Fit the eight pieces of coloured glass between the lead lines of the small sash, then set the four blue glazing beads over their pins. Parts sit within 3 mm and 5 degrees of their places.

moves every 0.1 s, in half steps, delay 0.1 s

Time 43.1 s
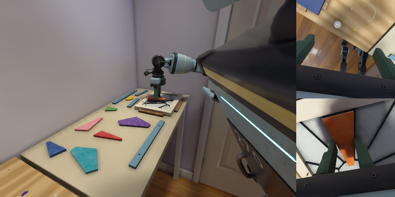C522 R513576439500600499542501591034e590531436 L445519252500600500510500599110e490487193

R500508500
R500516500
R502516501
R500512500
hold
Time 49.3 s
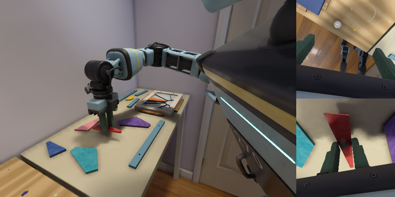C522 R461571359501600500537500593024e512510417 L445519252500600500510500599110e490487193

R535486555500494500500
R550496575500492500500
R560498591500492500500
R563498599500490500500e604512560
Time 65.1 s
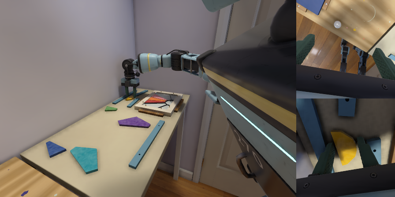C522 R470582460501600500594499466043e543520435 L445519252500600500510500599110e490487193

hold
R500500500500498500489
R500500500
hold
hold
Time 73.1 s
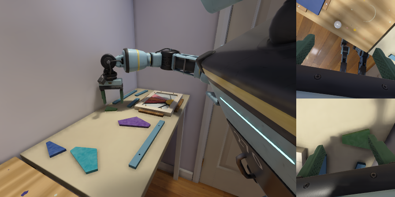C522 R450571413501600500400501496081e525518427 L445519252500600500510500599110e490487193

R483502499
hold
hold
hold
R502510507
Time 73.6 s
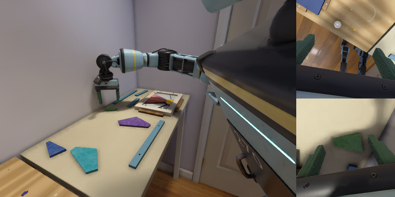C522 R447572413500600500400500494081e523518426 L445519252500600500510500599110e490487193

R500522513
R500534516
R501540511500498500500
R501536506
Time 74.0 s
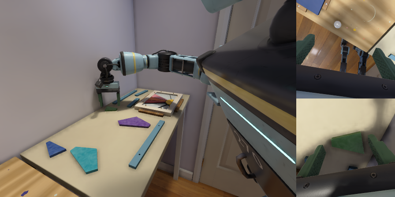C522 R448578415500600500400500494081e524521427 L445519252500600500510500599110e490487193

R500526503
R500514500
R500508500
R500502500
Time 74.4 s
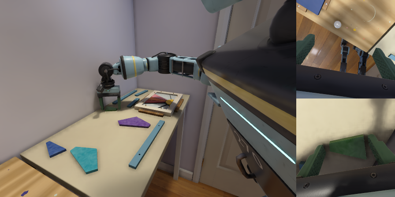C522 R448582416500600500400500494081e524522427 L445519252500600500510500599110e490487193

hold
R500498500500500500480
hold
hold
hold
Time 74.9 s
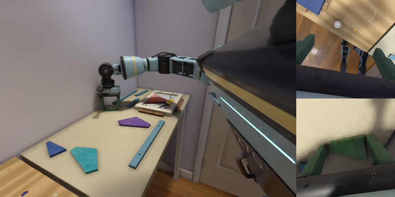C522 R448582416500600500400500494066e524522427 L445519252500600500510500599110e490487193

hold
hold
R500488500500500500494
R500474500
R500456500
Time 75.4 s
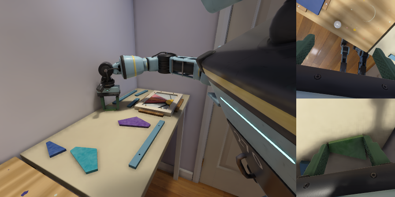C522 R448579416500600500400500494065e524521427 L445519252500600500510500599110e490487193

R504446501500498500500
R521452499500492500500
R540470499500484500500
R565486500500474500500
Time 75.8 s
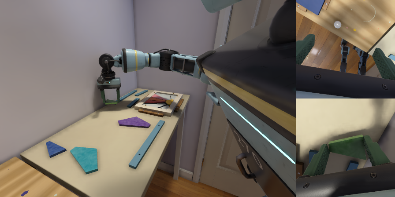C522 R452570416500600500401500487065e528519429 L445519252500600500510500599110e490487193

R592496498498464499500e580498538
R611500498498458499500
R619500497500454500500
R623502498500452500500
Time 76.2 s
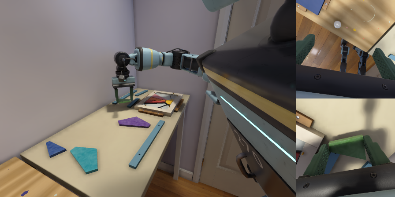C522 R474570415500600500409500458065e549520437 L445519252500600500510500599110e490487193

R623500498498450499500
R623500498500450497500
R622500497500452497500
R621500499498452499500e618520489
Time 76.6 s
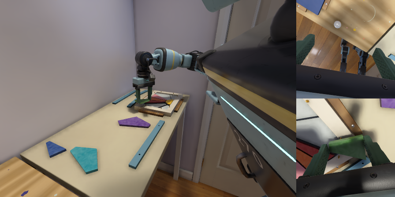C522 R501570415500600500430500429065e574523439 L445519252500600500510500599110e490487193

R615500499498454499500e616526482 Le497504500
R598502498500462500500
R575504497501470498500
R547516500500482497500
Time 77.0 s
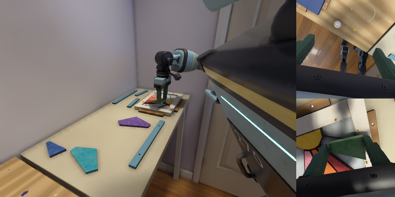C522 R522570414500600500453500412065e595528434 L445519252500600500510500599110e490487193

R523522501498490499500
R507522501
R503516500
hold
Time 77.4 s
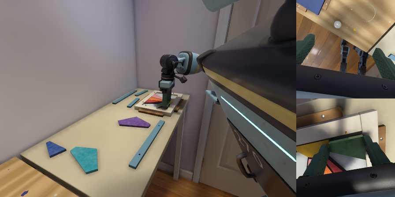C522 R525575414500600499457499410065e599528433 L445519252500600500510500599110e490487193

R500502500
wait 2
R499504502
R497508500
R498510499
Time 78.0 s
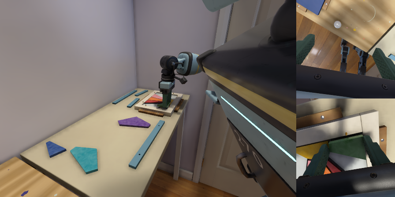C522 R525575414500600499457499410065e599528433 L445519252500600500510500599110e490487193

R500512500
R500510500
R500508500
hold
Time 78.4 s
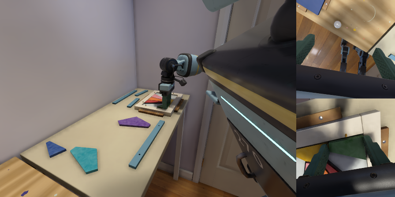C522 R524578414500600499457499410065e599527433 L445519252500600500510500599110e490487193

hold
hold
R500500500500500500510
R500500500500500500508
hold
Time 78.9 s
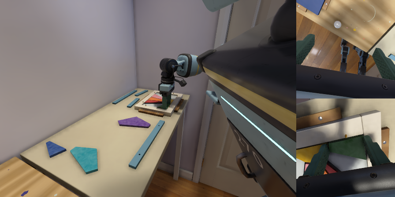C522 R524578414500600499457500410073e599527433 L445519252500600500510500599110e490487193

hold
hold
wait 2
R500490500
R501480498e496510499
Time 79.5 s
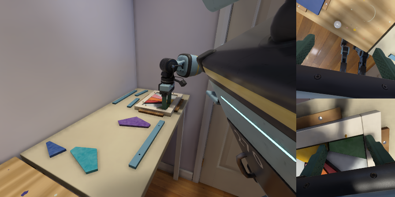C522 R524578414500600499457500410073e599527433 L445519252500600500510500599110e490487193

R500472497e496508502
R497468495
R486478483500502500500
R471492469500502500504
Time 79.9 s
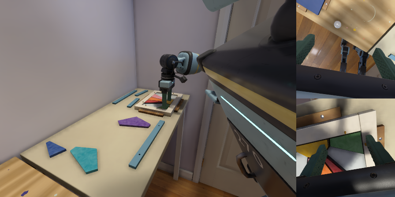C522 R524572413500600499457499410073e597528434 L445519252500600500510500599110e490487193

R452498448500504500500
R437500429498506499500
R424500416498508499500
R419500410500510500504
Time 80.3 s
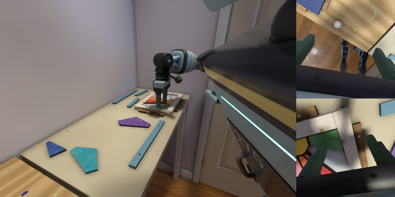C522 R513571401501600499454500411077e576523439 L445519252500600500510500599110e490487193

R419500407500510500500
R419502407499508502500
R418500408499508502500e361478470
R418500408499508502500e367476457
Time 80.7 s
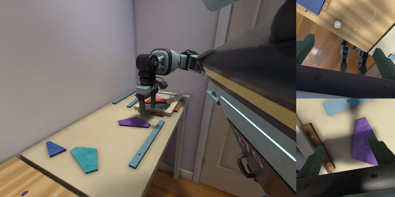C522 R495571381501600500448500415081e544519436 L445519252500600500510500599110e490487193

R418500408500508500500e374480448
R419500407500508500500e384486440
R418500408499508502500e391488428
R418500408499508502500
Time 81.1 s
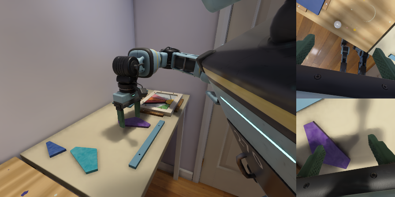C522 R477571361501600500442501418081e518515422 L445519252500600500510500599110e490487193

R418500408500508500500
R419500410500508500500
R427502419499508502500
R438502433499506502500
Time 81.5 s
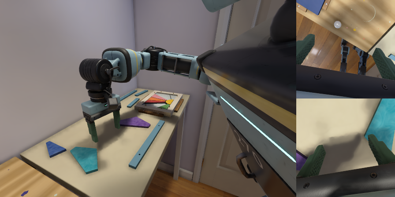C522 R459571342501600500437501422081e500515404 L445519252500600500510500599110e489487193

R457502454499504502500
R473502473e483496470
R486502489
hold
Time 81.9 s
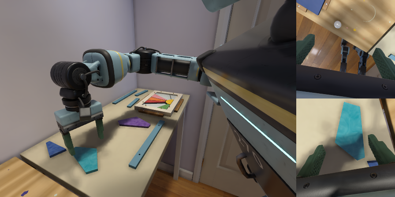C522 R451572332501600500435500424081e495515396 L445520252500600500510500599110e489487193

hold
hold
R495510506
R488522511
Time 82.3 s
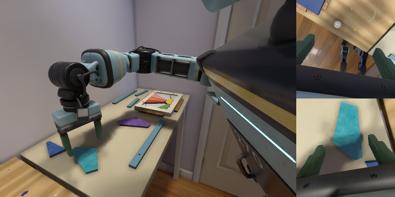C522 R450572333501600499435500424081e495516396 L445519252500600500510500599110e490487193

R487534513
R492540509
R498536506
R499526502502502501500
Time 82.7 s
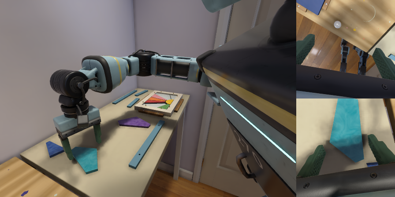C522 R448579335501600499435500424081e495520396 L445519252500600500510500599110e489487193

R500516500
hold
hold
R500500500500500500480
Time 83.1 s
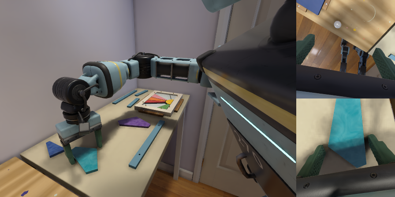C522 R448582335500600500434500425081e494521396 L445519252500600500510500599110e490487193

hold
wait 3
R500500500500500500494
hold
hold
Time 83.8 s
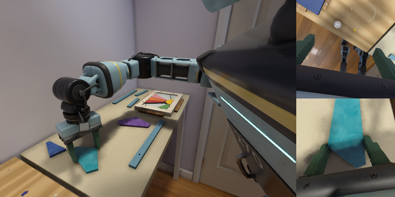C522 R448582335500600500434500425065e495521396 L445519252500600500510500599110e489487193

R500488500
R499472502
R499452502
R502442504500504500500
R513452516500514500500
